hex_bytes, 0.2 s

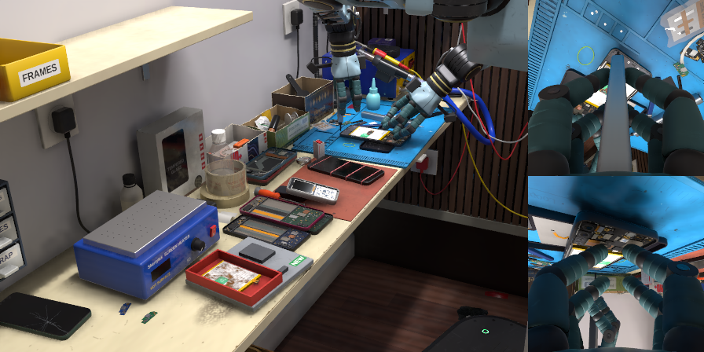R 277 602 1542, -71 70 5, -8 0 -100, 13, tips 18 -15 131, 19 14 131, -19 15 131, -19 -15 131. L 179 561 1593, 9 100 -2, -5 3 100, 7, tips 19 13 131, 19 -10 131, -19 -5 130, -19 5 130. Base. Camera 645, -2 42 91, 100 5 0

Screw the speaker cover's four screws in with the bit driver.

800800800800800800CF280080080080080E80A80080080080080080080B86B8037857E527FFFF800800800800800800800800800800800800800800800
